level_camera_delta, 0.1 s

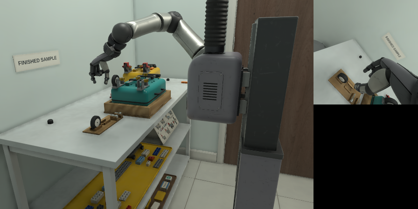R -220 183 862, -1 100 1, -94 -2 33, 22, tips 13 15 104, 13 64 105, 5 37 63, -8 34 55. Base. Camera 1153, 0 31 95, 100 1 0

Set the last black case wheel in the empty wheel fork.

R489536503500501500499t500500500m500499500r500500500 B500500500
